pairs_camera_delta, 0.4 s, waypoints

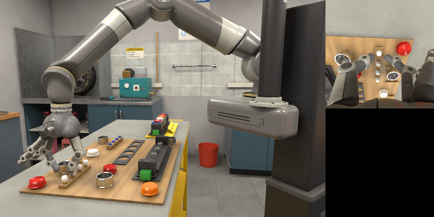R -318 184 718, -4 99 16, -99 -6 15, 28, tips 0 -27 176, 30 124 157, 0 24 178, -30 123 158. Base. Camera 369, -1 -99 -15

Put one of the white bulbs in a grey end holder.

position x=+1 y=+25 z=+5 grip=-5 thumb thumb_x=+0 thumb_y=+4 thumb_z=+0 index index_x=+0 index_y=+0 index_z=+0 middle middle_x=+0 middle_y=-4 middle_z=+0 ring ring_x=+0 ring_y=+1 ring_z=-1 | base forward=+0 left=+0 turn_left=+0.0
